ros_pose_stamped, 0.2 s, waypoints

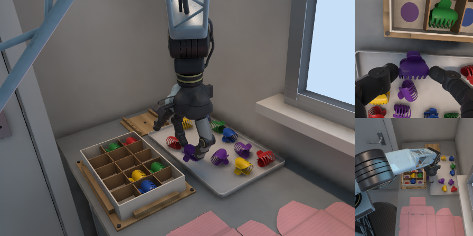R 646 -78 100, 3 6 -100, 47 88 7, 44, tips 0 -34 176, 30 120 161, 0 33 178, -30 120 161. Base. Camera 47 -392 527, 77 45 -46, 47 -88 -8
pose: {position: {x: 0.6460, y: -0.0778, z: 0.0996}, orientation: {x: 0.240, y: 0.970, z: 0.032, w: 0.008}}
gripper: {position: 0.0436}
thumb: {thumb_x: 0.0000, thumb_y: -0.0342, thumb_z: 0.1755}
index: {index_x: 0.0303, index_y: 0.1203, index_z: 0.1608}
middle: {middle_x: 0.0000, middle_y: 0.0327, middle_z: 0.1782}
ring: {ring_x: -0.0303, ring_y: 0.1198, ring_z: 0.1614}
base: {forward: 0.0000, left: 0.0000, turn_left: 0.000}

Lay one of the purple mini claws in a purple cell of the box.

pose: {position: {x: 0.5913, y: -0.0554, z: 0.1015}, orientation: {x: 0.253, y: 0.967, z: 0.031, w: 0.004}}
gripper: {position: 0.0413}
thumb: {thumb_x: 0.0000, thumb_y: -0.0334, thumb_z: 0.1752}
index: {index_x: 0.0303, index_y: 0.1193, index_z: 0.1608}
middle: {middle_x: 0.0000, middle_y: 0.0314, middle_z: 0.1772}
ring: {ring_x: -0.0303, ring_y: 0.1221, ring_z: 0.1591}
base: {forward: 0.0001, left: 0.0000, turn_left: 0.000}
